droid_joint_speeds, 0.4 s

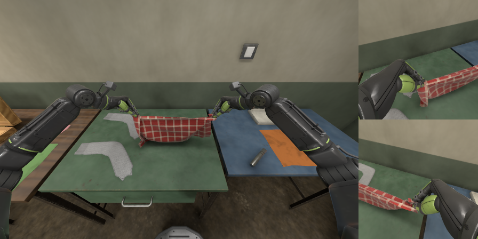R joints 59 47 -43 101 66 -70 51, 562 -172 1048, 0 50 -87, 100 0 0, 0, tips 15 38 125, 23 49 125, 7 48 126, -10 43 56, -22 41 51. L joints 61 54 -45 99 73 -65 46, 565 216 1048, 1 -50 -87, -100 -1 0, 0, tips 17 -41 126, 24 -49 125, 7 -51 125, -10 -43 56, -22 -42 51. Torso joints 434. Base. Head 0 41. Camera 109 0 1412, 75 0 -66, 0 -100 0

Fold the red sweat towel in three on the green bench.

[-0.53, 0.34, -0.07, 0.53, -0.26, 0.39, 0.29, 1.00, 0.000, 0.000, 0.000, 0.000, 0.000, 0.000, 0.000, 0.000, 0.000, 0.000, 0.000, 0.000, 0.000, 0.000, 0.000, -0.56, 0.36, -0.03, 0.53, -0.23, 0.45, 0.26, 1.00, 0.000, 0.000, 0.000, 0.000, 0.000, 0.000, 0.000, 0.000, 0.000, 0.000, 0.000, 0.000, 0.000, 0.000, 0.000, 0.001, 0.000, 0.000, 0.000, 0.00, 0.00]
